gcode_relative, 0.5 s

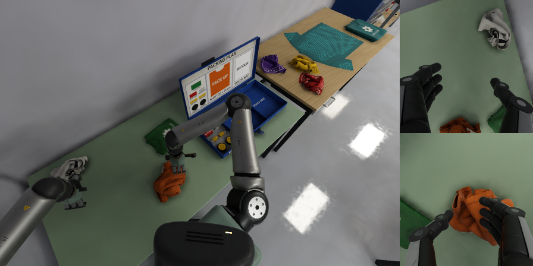R 443 -207 106, -1 -1 -100, -84 54 0, 48, tips 0 -34 145, 23 32 147, 0 33 147, -23 32 147. L 591 227 227, 35 8 -93, 81 -52 26, 92, tips 0 55 145, 23 -54 147, 0 -54 147, -23 -54 147. Base. Camera 107 -30 1053, 38 -36 -85, -66 -75 3

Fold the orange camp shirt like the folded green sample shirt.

T1 G91 G1 X-3.5 Y9.4 Z-6.2 A0.4 B0.1 C17.5 S48.3
T2 G91 G1 X0.0 Y0.0 Z0.0 A0.0 B0.0 C0.0 S92.4
